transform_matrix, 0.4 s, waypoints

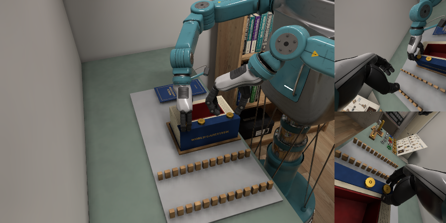R 535 49 128, 0 0 -100, 35 94 0, 35, tips 15 22 124, 24 71 126, 6 71 125. L 483 228 311, 0 0 -100, -90 43 0, 35, tips 16 -22 124, 24 -72 126, 7 -72 125. Base. Camera 756 698 748, -18 -75 -64, -96 28 -5
right matrix: -0.937 0.348 0.004 0.535 0.348 0.937 0.001 0.049 -0.003 0.002 -1.000 0.128; gripper: 0.035; thumb: 0.015 0.022 0.124; index: 0.024 0.071 0.126; middle: 0.006 0.071 0.125
left matrix: -0.429 -0.903 0.001 0.483 -0.903 0.429 -0.003 0.228 0.002 -0.002 -1.000 0.311; gripper: 0.035; thumb: 0.016 -0.022 0.124; index: 0.024 -0.072 0.126; middle: 0.007 -0.072 0.125
base: 0.000 0.000 0.000

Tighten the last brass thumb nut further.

right matrix: -0.990 -0.143 0.000 0.534 -0.143 0.990 -0.001 0.051 0.000 -0.001 -1.000 0.126; gripper: 0.036; thumb: 0.015 0.021 0.125; middle: 0.007 0.075 0.126
left thumb: 0.015 -0.021 0.124
